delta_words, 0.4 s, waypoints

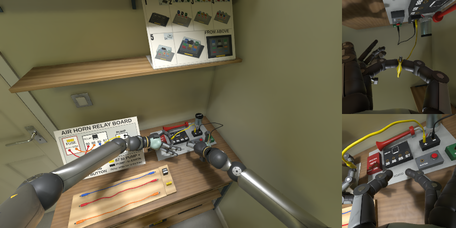R 128 641 508, -30 53 79, 94 29 17, 23, tips 0 -21 144, 23 102 129, 0 20 147, -23 102 129. L 7 632 525, 87 32 39, -34 -21 92, 4, tips 0 13 129, 23 -88 141, 0 -8 131, -23 -78 145. Base. Camera 792, 0 64 77, 100 0 0

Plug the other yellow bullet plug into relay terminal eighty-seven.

R left 62 up 34 near 24 tipaway 3 ccw 12 tipleft 11 close 1t500500500i500500501m500500500r500499500 L right 1 down 9 near 7 tipaway 2 tipright 1 close 4t500496497i500499500m500507496r500501500 B500500500
